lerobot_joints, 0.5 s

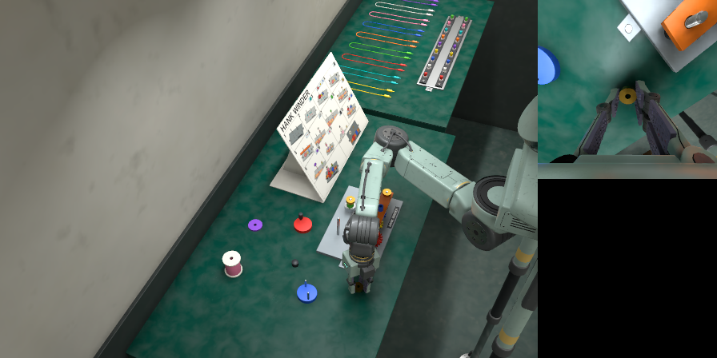R joints 34 90 -80 135 97 -97 -34, 506 183 29, 0 0 -100, -70 -71 0, 25. Torso joints 601. Base. Camera 300 1018 1361, 33 -60 -73, -91 -42 -6
{"j1.pos": 34.1, "j2.pos": 89.8, "j3.pos": -79.8, "j4.pos": 135.4, "j5.pos": 97.0, "j6.pos": -97.4, "j7.pos": -33.8, "grip.pos": 21, "t1.pos": 601.4, "forward.pos": 0.0, "left.pos": 0.0, "turn_left.pos": 0.0}

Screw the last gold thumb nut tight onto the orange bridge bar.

{"j1.pos": 41.4, "j2.pos": 95.4, "j3.pos": -72.6, "j4.pos": 135.5, "j5.pos": 106.0, "j6.pos": -98.0, "j7.pos": -70.3, "grip.pos": 0, "t1.pos": 602.1, "forward.pos": 0.1, "left.pos": -0.1, "turn_left.pos": 0.0}
